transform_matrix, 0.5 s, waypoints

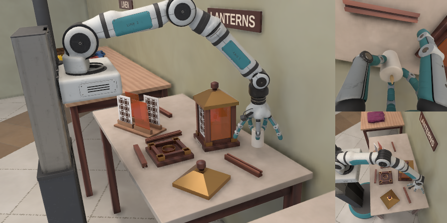R 719 -67 111, 7 11 -99, 50 86 13, 45, tips 0 -30 146, 91 -30 145, 18 25 146, -18 25 146, -89 -29 145. Base. Camera 14 -1200 730, 25 90 -36, 95 -30 -7
matrix: -0.864 0.498 0.074 0.719 0.503 0.857 0.111 -0.067 -0.008 0.133 -0.991 0.111; gripper: 0.045; thumb: 0.000 -0.030 0.146; index: 0.091 -0.030 0.145; middle: 0.018 0.025 0.146; ring: -0.018 0.025 0.146; little: -0.089 -0.029 0.145
base: 0.000 0.000 0.000

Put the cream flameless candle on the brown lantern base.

matrix: -0.629 0.770 0.104 0.642 0.777 0.626 0.069 -0.082 -0.012 0.124 -0.992 0.172; gripper: 0.030; thumb: 0.000 -0.015 0.139; index: 0.091 -0.029 0.145; middle: 0.010 0.014 0.141; ring: -0.010 0.013 0.140
